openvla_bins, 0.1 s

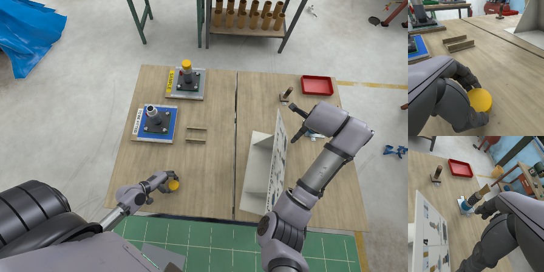R 367 -15 656, -4 48 88, 80 -51 32, 96, tips 15 -12 123, 26 105 124, 5 106 125, -16 106 122, -40 102 103. L -148 236 864, 54 48 70, -34 88 -34, 41, tips 14 -19 124, 23 -75 125, 5 -75 125, -12 -41 57, -27 -39 53. Base. Camera 924, 0 -36 -93

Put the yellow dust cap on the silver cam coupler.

128 128 128 128 128 128 255 128 128 128 128 128 128 128 128 128 128 128 128 128 128 128 126 115 123 128 124 123 69 128 128 128 128 128 128 128 128 128 128 128 128 128 128 128 128 128 128
